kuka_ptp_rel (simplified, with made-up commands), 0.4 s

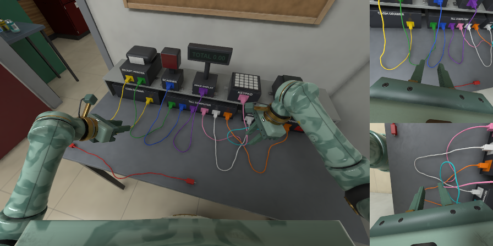R joints 28 40 -22 115 114 -140 2, 399 -250 167, -1 20 -98, 100 3 0, 33. L joints 3 29 -1 132 71 -96 22, 430 232 198, 59 -37 -72, -53 -85 0, 33. Torso joints 400. Base. Head 0 53. Camera 120 0 628, 60 0 -80, 0 -100 0

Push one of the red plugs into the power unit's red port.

R: PTP_REL {A1 6.04, A2 -3.23, A3 -11.56, A4 -3.34, A5 1.54, A6 -0.86, A7 -21.30}
